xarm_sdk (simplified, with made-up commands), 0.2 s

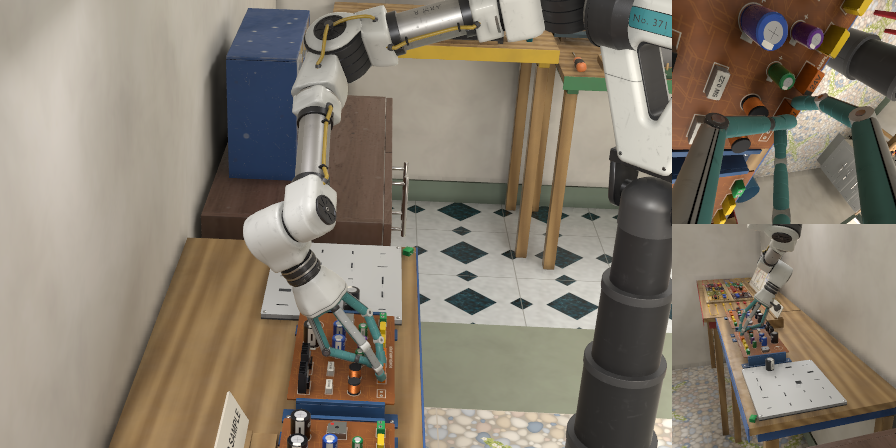R 424 -204 47, -39 41 -82, -58 59 57, 19, tips 0 9 192, 18 5 202, -19 6 202. Base. Camera 1445 790 1033, -61 -65 -45, -74 67 2
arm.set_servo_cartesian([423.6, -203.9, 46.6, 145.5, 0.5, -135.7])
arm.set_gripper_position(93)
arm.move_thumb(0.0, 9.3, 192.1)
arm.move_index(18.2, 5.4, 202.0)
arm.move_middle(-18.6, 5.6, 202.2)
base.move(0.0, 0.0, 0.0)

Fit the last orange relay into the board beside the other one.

arm.set_servo_cartesian([423.1, -205.1, 37.2, 146.0, 0.3, -135.7])
arm.set_gripper_position(21)
arm.move_thumb(0.0, 6.3, 191.1)
arm.move_index(3.1, 5.1, 198.2)
arm.move_middle(-3.7, 4.3, 198.8)
